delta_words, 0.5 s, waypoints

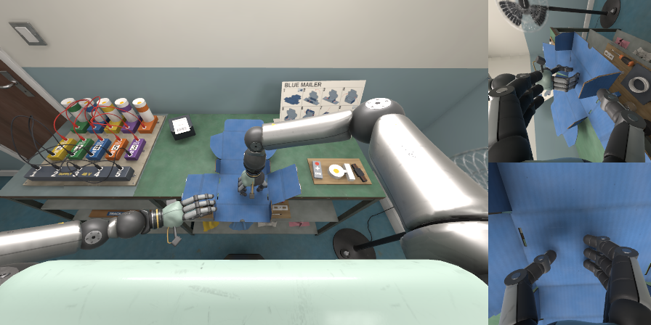R 35 663 328, 0 100 0, -100 0 0, 43, tips 0 -31 144, 23 30 146, 0 30 146, -23 30 146. L -132 578 209, 87 35 33, -37 93 -2, 87, tips 0 54 145, 23 -50 147, 0 -50 147, -23 -50 147. Base. Head 0 54. Camera 683, 0 81 58, 100 0 0

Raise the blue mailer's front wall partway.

R right 3 down 11 tipaway 0 open 2t500498501i500500500m500500501r500500501 L left 4 down 69 near 11 tipaway 2 ccw 8 tipright 9 open 14t500506500i500492500m500492500r500493500 B500500500
